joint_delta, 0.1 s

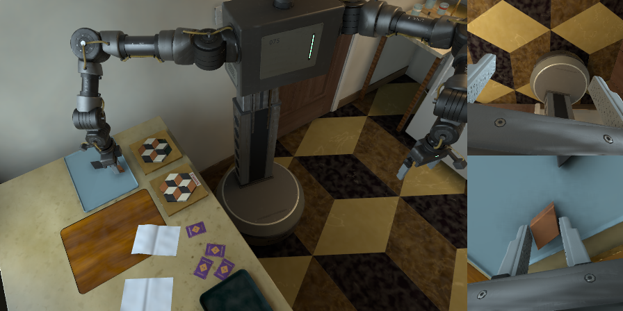R joints 80 117 -128 98 -43 -1 -14, 59 -687 28, 0 1 -100, -99 12 0, 34. L joints 104 31 -115 90 -73 12 148, 572 272 205, 0 0 -100, 0 -100 0, 110. Torso joints 893. Base. Camera 947 -482 1108, -57 19 -80, 34 94 -2

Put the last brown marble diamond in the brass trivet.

R500500500500500500500485 B500500500
